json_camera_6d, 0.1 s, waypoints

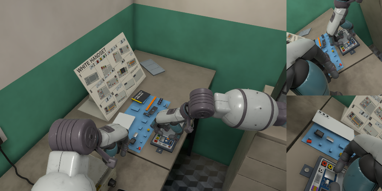R 96 171 962, 3 76 65, -85 -32 42, 11, tips 24 36 133, 26 81 135, 9 54 93. L -85 197 735, 0 75 66, -45 59 -67, 30, tips 21 -33 153, 30 -83 155, 6 -83 154. Base. Camera 786, 0 -75 -66
{"right": {"position": [0.096, 0.171, 0.962], "rotation": [-0.524, 0.564, -0.638, -0.851, -0.320, 0.416], "gripper": 0.011, "thumb": [0.024, 0.036, 0.133], "index": [0.026, 0.081, 0.135], "middle": [0.009, 0.054, 0.093]}, "left": {"position": [-0.085, 0.197, 0.735], "rotation": [0.893, 0.296, -0.340, -0.451, 0.588, -0.671], "gripper": 0.030, "thumb": [0.021, -0.033, 0.153], "index": [0.030, -0.083, 0.155], "middle": [0.006, -0.083, 0.154]}, "base": [0.000, 0.000, 0.000]}

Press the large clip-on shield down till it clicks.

{"right": {"position": [0.096, 0.178, 0.968], "rotation": [-0.523, 0.564, -0.638, -0.851, -0.310, 0.424], "gripper": 0.011, "thumb": [0.024, 0.036, 0.133], "index": [0.026, 0.081, 0.135], "middle": [0.009, 0.054, 0.093]}, "left": {"position": [-0.085, 0.197, 0.734], "rotation": [0.893, 0.296, -0.340, -0.451, 0.589, -0.671], "gripper": 0.030, "thumb": [0.021, -0.033, 0.153], "index": [0.030, -0.083, 0.154], "middle": [0.006, -0.083, 0.154]}, "base": [0.000, 0.000, 0.000]}
